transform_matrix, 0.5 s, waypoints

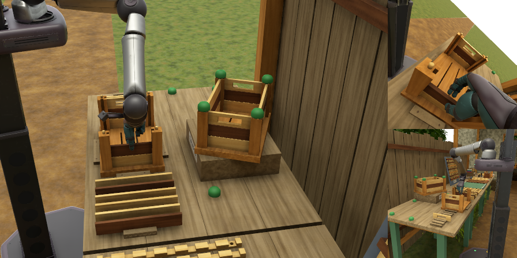R 277 -325 114, 0 0 -100, 22 98 0, 20, tips 15 30 124, 23 64 125, 6 65 125, -10 40 66, -22 39 59. Base. Camera -93 -1647 977, 36 78 -51, 91 -42 1
matrix: -0.977 0.215 0.000 0.277 0.215 0.977 0.003 -0.325 0.001 0.003 -1.000 0.114; gripper: 0.020; thumb: 0.015 0.030 0.124; index: 0.023 0.064 0.125; middle: 0.006 0.065 0.125; ring: -0.010 0.040 0.066; little: -0.022 0.039 0.059
base: 0.000 0.000 0.000

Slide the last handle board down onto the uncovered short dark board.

matrix: -0.975 0.223 0.000 0.317 0.223 0.975 0.000 -0.160 0.000 0.000 -1.000 0.207; gripper: 0.021; thumb: 0.015 0.029 0.124; index: 0.023 0.065 0.125; little: -0.022 0.040 0.059
